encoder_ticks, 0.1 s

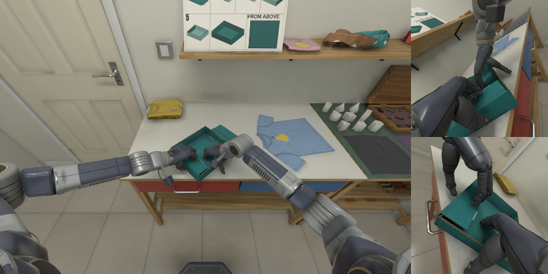R joints 28 45 -71 78 44 -60 -3, 545 -39 818, -2 -3 -100, 74 68 -3, 96, tips 15 -13 123, 21 106 124, 4 107 125, -13 107 122, -28 104 102. L joints 48 75 -117 93 42 -8 32, 522 70 857, 24 -25 -94, -63 69 -35, 43, tips 15 -18 125, 21 -76 126, 4 -75 125, -12 -76 121, -28 -78 109. Torso joints 583. Base. Head 0 46. Camera 110 0 1446, 70 0 -72, 0 -100 0
2363,2565,1245,2936,2545,1369,2016,96,15,-13,123,21,106,124,4,107,125,-13,107,122,-28,104,102,2597,2904,713,3108,2526,1952,2415,43,15,-18,125,21,-76,126,4,-75,125,-12,-76,121,-28,-78,109,583,0,0,2048,2047,2569

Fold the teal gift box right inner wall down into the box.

2345,2573,1244,2908,2556,1353,2015,96,15,-13,123,21,106,124,5,103,128,-13,107,122,-28,105,102,2543,2957,684,3090,2582,1929,2438,39,15,-21,124,21,-73,126,4,-74,126,-12,-75,121,-28,-77,109,582,0,0,2048,2047,2568
